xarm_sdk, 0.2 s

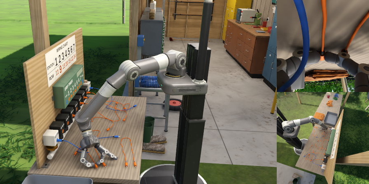R 609 413 9, -24 54 -80, -96 -26 11, 6, tips 0 -17 158, 30 119 161, 0 12 160, -30 116 164. Base. Camera 589 1739 1005, -15 -91 -38, -99 15 3
arm.set_servo_cartesian([608.6, 413.3, 9.1, 172.4, 35.8, -79.1])
arm.set_gripper_position(35)
arm.move_thumb(0.0, -17.1, 158.0)
arm.move_index(30.3, 119.5, 160.9)
arm.move_middle(0.0, 12.3, 160.4)
arm.move_ring(-30.3, 116.2, 164.4)
base.move(0.0, 0.0, 0.0)

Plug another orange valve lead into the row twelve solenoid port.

arm.set_servo_cartesian([608.7, 413.4, 12.9, 172.7, 35.9, -78.9])
arm.set_gripper_position(0)
arm.move_thumb(0.0, -5.6, 151.5)
arm.move_index(30.3, 111.6, 166.9)
arm.move_middle(0.0, -6.2, 148.9)
arm.move_ring(-30.3, 114.5, 165.5)
